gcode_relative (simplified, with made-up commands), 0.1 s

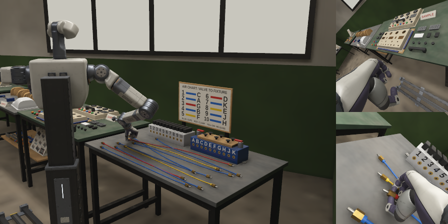R 385 -383 14, 7 8 -99, 78 -63 0, 2, tips 18 33 108, 19 55 108, 7 45 63, -10 42 56, -22 42 51. L 501 254 317, 0 0 -100, -100 0 0, 15, tips 17 -25 106, 17 -68 107, 6 -44 74, -10 -40 66, -21 -39 60. Base. Camera -1789 -329 728, 96 -15 -22, -15 -99 0

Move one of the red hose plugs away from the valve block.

T1 G91 G1 X0.0 Y-0.1 Z-6.4 A0.0 B0.0 C0.0 S0.0
T1 M100 (thumb) -1.1 -5.0 5.5
T1 M100 (index) -2.2 5.0 7.1
T1 M100 (ring) 0.5 1.5 -0.6
T2 G91 G1 X0.0 Y0.0 Z0.0 A0.0 B0.0 C0.0 S16.1
